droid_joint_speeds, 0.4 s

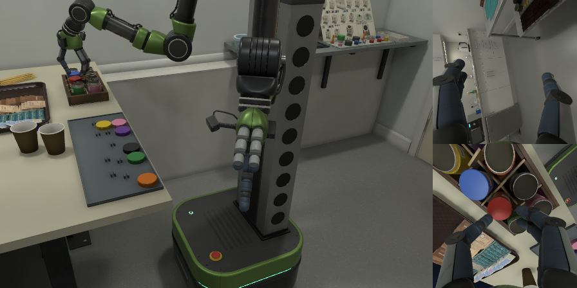R joints 20 6 110 -11 -78 -164, 511 -401 854, -1 0 -100, -79 61 1, 40, tips 0 -30 146, 12 27 147, -12 28 147. L joints 58 -9 134 0 -102 0, 323 599 953, 48 75 -45, -25 -38 -89, 126, tips 0 75 145, 12 -74 147, -12 -74 147. Torso joints 588. Base. Camera 573 1020 1306, -36 -79 -50, -91 41 3

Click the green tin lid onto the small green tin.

[-0.54, -0.17, 0.31, -0.32, -0.26, 0.42, 0.69, 0.000, 0.000, 0.000, 0.000, 0.000, 0.000, 0.000, 0.000, 0.000, 0.00, 0.00, 0.00, 0.00, 0.00, 0.00, 0.00, 0.000, 0.000, 0.000, 0.000, 0.000, 0.000, 0.000, 0.000, 0.000, 0.000, 0.000, 0.000, 0.000]
